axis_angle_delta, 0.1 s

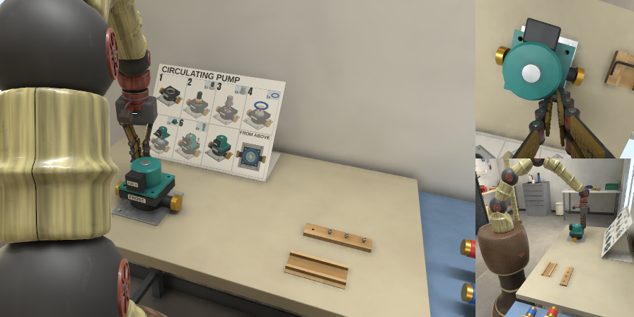R 511 445 97, 0 0 -100, -55 83 0, 8. Base. Camera -78 -266 618, 72 49 -49, 58 -81 4

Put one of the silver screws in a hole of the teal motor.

position: 0.1 0.0 0.0; rotation: -0.11 0.09 0.99 0.5; gripper: 2.3
base: 0.0 0.0 0.0
